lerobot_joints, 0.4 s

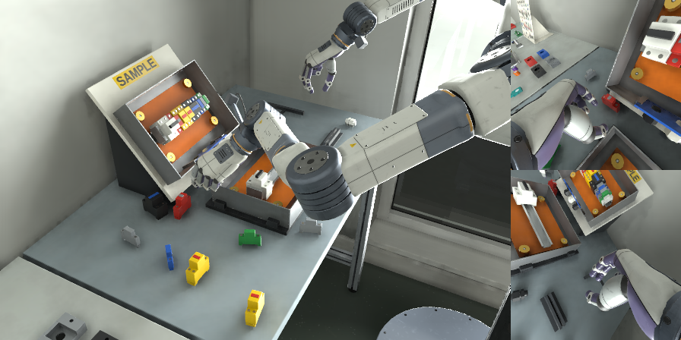R joints 93 42 -112 98 72 -35 27, 590 -125 179, 0 -1 -100, 77 64 -1, 26, tips 15 26 124, 24 67 125, 7 67 125, -10 40 66, -22 39 59. L joints 53 47 -71 92 22 -81 128, 633 336 106, 37 -12 -92, -32 -95 0, 25, tips 16 -19 124, 15 -75 126, 6 -44 74, -10 -40 66, -21 -39 59. Torso joints 779. Base. Camera -18 1062 837, 46 -66 -59, -82 -57 0
{"right_j1.pos": 92.8, "right_j2.pos": 42.2, "right_j3.pos": -111.9, "right_j4.pos": 98.3, "right_j5.pos": 72.3, "right_j6.pos": -35.5, "right_j7.pos": 26.9, "right_grip.pos": 27, "right_thumb_x.pos": 14.7, "right_thumb_y.pos": 25.9, "right_thumb_z.pos": 124.1, "right_index_x.pos": 23.6, "right_index_y.pos": 67.3, "right_index_z.pos": 125.4, "right_middle_x.pos": 6.5, "right_middle_y.pos": 67.2, "right_middle_z.pos": 125.4, "right_ring_x.pos": -9.7, "right_ring_y.pos": 40.1, "right_ring_z.pos": 65.8, "right_little_x.pos": -21.7, "right_little_y.pos": 39.4, "right_little_z.pos": 59.5, "left_j1.pos": 52.9, "left_j2.pos": 47.5, "left_j3.pos": -71.5, "left_j4.pos": 91.6, "left_j5.pos": 22.0, "left_j6.pos": -80.7, "left_j7.pos": 128.2, "left_grip.pos": 26, "left_thumb_x.pos": 15.5, "left_thumb_y.pos": -19.2, "left_thumb_z.pos": 124.0, "left_index_x.pos": 15.3, "left_index_y.pos": -74.5, "left_index_z.pos": 125.6, "left_middle_x.pos": 6.4, "left_middle_y.pos": -43.8, "left_middle_z.pos": 74.2, "left_ring_x.pos": -10.3, "left_ring_y.pos": -39.9, "left_ring_z.pos": 65.8, "left_little_x.pos": -21.1, "left_little_y.pos": -39.4, "left_little_z.pos": 59.3, "t1.pos": 779.3, "forward.pos": 0.0, "left.pos": 0.0, "turn_left.pos": 0.0}

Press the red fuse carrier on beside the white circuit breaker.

{"right_j1.pos": 92.8, "right_j2.pos": 42.2, "right_j3.pos": -111.9, "right_j4.pos": 98.4, "right_j5.pos": 72.4, "right_j6.pos": -35.5, "right_j7.pos": 26.9, "right_grip.pos": 27, "right_thumb_x.pos": 14.5, "right_thumb_y.pos": 26.1, "right_thumb_z.pos": 124.4, "right_index_x.pos": 23.5, "right_index_y.pos": 67.2, "right_index_z.pos": 125.4, "right_middle_x.pos": 6.6, "right_middle_y.pos": 67.4, "right_middle_z.pos": 125.5, "right_ring_x.pos": -9.8, "right_ring_y.pos": 40.1, "right_ring_z.pos": 65.6, "right_little_x.pos": -21.3, "right_little_y.pos": 39.4, "right_little_z.pos": 58.9, "left_j1.pos": 53.9, "left_j2.pos": 40.0, "left_j3.pos": -69.1, "left_j4.pos": 79.4, "left_j5.pos": 21.5, "left_j6.pos": -88.3, "left_j7.pos": 136.8, "left_grip.pos": 26, "left_thumb_x.pos": 15.6, "left_thumb_y.pos": -19.1, "left_thumb_z.pos": 124.0, "left_index_x.pos": 15.3, "left_index_y.pos": -74.4, "left_index_z.pos": 125.6, "left_middle_x.pos": 6.4, "left_middle_y.pos": -43.9, "left_middle_z.pos": 74.3, "left_ring_x.pos": -10.4, "left_ring_y.pos": -40.7, "left_ring_z.pos": 65.4, "left_little_x.pos": -20.8, "left_little_y.pos": -39.6, "left_little_z.pos": 59.2, "t1.pos": 778.6, "forward.pos": 0.0, "left.pos": 0.0, "turn_left.pos": 0.0}
